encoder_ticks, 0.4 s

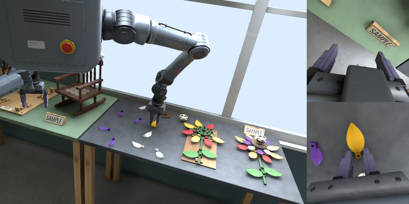R joints 36 84 -89 106 -39 -18 -49, 237 -476 33, 0 0 -100, -46 -89 0, 27. L joints -25 16 -24 132 14 -103 15, 250 170 123, 0 0 -100, 0 -100 0, 94. Torso joints 509. Base. Camera -874 -181 739, 87 -21 -45, -17 -98 13
2454,2999,1032,3255,1608,1843,1491,27,1769,2229,1771,3549,2207,871,2219,94,509,0,0,2048

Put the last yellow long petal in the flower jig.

2442,2976,1027,3228,1627,1843,1488,27,1769,2229,1771,3549,2207,871,2219,94,509,0,0,2048
